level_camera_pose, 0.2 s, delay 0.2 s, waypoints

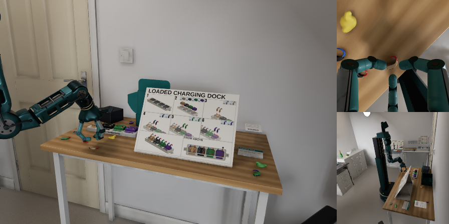R -315 404 950, 15 99 -6, -10 -4 -99, 29, tips 0 -23 137, 20 11 136, -20 11 136. Base. Camera 446, 1 27 96, 100 -3 0
R421601487515599494490496401029t500500500i500500500m500500500 B500500500

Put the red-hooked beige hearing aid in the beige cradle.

R419604484501600499461500408030i499500500m501500500
